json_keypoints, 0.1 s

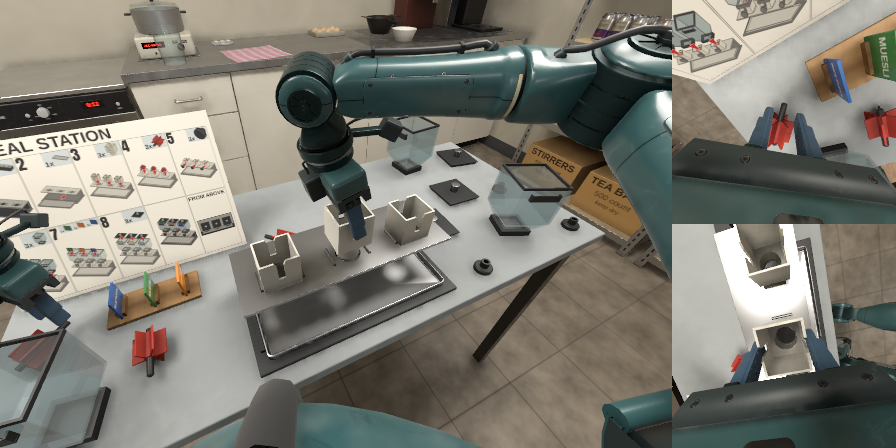R 446 -98 186, 6 -26 -96, -97 -25 0, 56. L 441 404 61, 0 1 -100, -42 -91 -1, 30. Base. Camera 112 -15 484, 73 -13 -67, -18 -98 0
{"right": {"points": [438.6, -67.2, 301.3, 482.7, -88.7, 185.4, 409.5, -107.4, 185.7]}, "left": {"points": [440.6, 403.1, 181.3, 430.0, 381.5, 61.1, 451.1, 426.5, 61.4]}, "base": [0.0, 0.0, 0.000]}

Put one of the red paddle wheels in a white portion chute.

{"right": {"points": [439.1, -69.2, 288.4, 481.0, -90.6, 172.5, 412.6, -108.1, 172.5]}, "left": {"points": [441.2, 403.3, 156.2, 430.9, 381.4, 36.0, 452.1, 426.4, 36.3]}}
